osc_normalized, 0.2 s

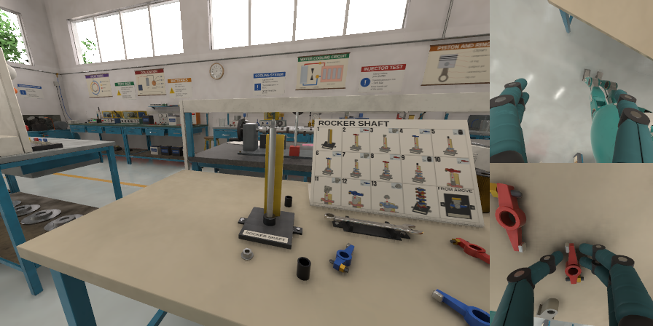R 520 -519 18, -10 -3 -99, 19 -98 1, 24, tips 0 -21 146, 12 20 147, -12 20 147. L 271 381 343, 0 1 -100, 16 -99 -1, 126, tips 0 75 145, 12 -74 147, -12 -74 147. Base. Head 5 15. Camera 201 8 282, 96 8 -26, 9 -100 0

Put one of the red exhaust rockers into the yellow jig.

[0.000, 0.000, 0.000, 0.000, 0.000, 0.000, 0.78, 0.000, 0.015, 0.000, 0.000, -0.017, -0.001, 0.000, -0.016, 0.000, 0.000, 0.000, 0.000, 0.000, 0.000, 0.000, -1.00, 0.000, 0.000, 0.000, 0.000, 0.000, 0.000, 0.000, 0.000, 0.000, 0.000, 0.000, 0.000, 0.000, 0.000]
